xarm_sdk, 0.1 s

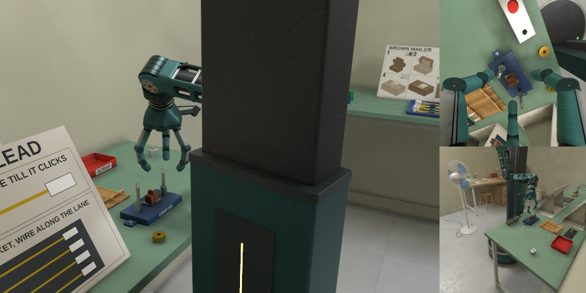R 22 398 124, 0 0 -100, -74 -68 0, 73, tips 0 -45 153, 39 22 153, -39 22 153. Base. Camera -626 -338 514, 72 61 -34, 65 -76 1
arm.set_servo_cartesian([22.4, 397.7, 123.7, -179.8, 0.1, -47.4])
arm.set_gripper_position(420)
arm.move_thumb(0.0, -44.9, 152.5)
arm.move_index(38.7, 22.3, 152.9)
arm.move_middle(-38.9, 22.4, 152.6)
base.move(0.0, 0.0, 0.0)

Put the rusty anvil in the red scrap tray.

arm.set_servo_cartesian([-3.9, 403.2, 116.4, -180.2, 0.1, -47.3])
arm.set_gripper_position(423)
arm.move_thumb(0.0, -44.4, 152.8)
arm.move_index(39.4, 22.3, 153.2)
arm.move_middle(-38.6, 22.3, 152.8)
